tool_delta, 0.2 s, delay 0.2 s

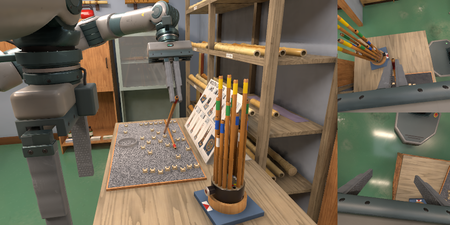R -140 212 278, 0 100 0, -14 0 99, 128. L 15 169 644, 10 88 -46, -98 2 -18, 9. Base. Camera 489, -1 31 95, 100 3 0

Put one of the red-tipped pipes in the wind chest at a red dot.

R500500500 L583475430502541498491 B500500500
